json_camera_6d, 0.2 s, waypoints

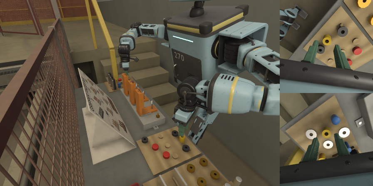R -99 -129 1145, 4 86 52, 8 51 -86, 39. L 189 160 643, 5 85 52, -60 44 -67, 39. Base. Camera 546, -4 -85 -52
{"right": {"position": [-0.099, -0.129, 1.145], "rotation": [0.996, -0.077, 0.044, 0.077, 0.513, -0.855], "gripper": 0.039}, "left": {"position": [0.189, 0.160, 0.643], "rotation": [0.802, 0.276, -0.530, -0.596, 0.441, -0.671], "gripper": 0.039}, "base": [0.000, 0.000, 0.000]}

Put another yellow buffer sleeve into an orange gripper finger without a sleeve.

{"right": {"position": [-0.097, -0.116, 1.153], "rotation": [0.981, -0.135, 0.139, 0.188, 0.502, -0.844], "gripper": 0.039}, "left": {"position": [0.189, 0.160, 0.643], "rotation": [0.802, 0.276, -0.530, -0.596, 0.441, -0.671], "gripper": 0.039}, "base": [0.000, 0.000, 0.000]}
